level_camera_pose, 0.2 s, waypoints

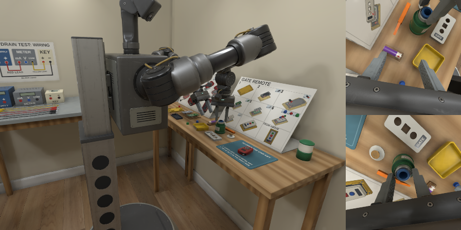R 255 338 953, 0 100 -1, -95 0 31, 35. L 198 337 1065, 37 83 -42, -75 0 -66, 66. Base. Camera 412, 1 32 95, 100 -2 0
R564584488500600499405500531035 L549584516537583458425500434066 B500500500

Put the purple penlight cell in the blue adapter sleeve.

R564581486500600499405500530070 L550584516538584461421508439029
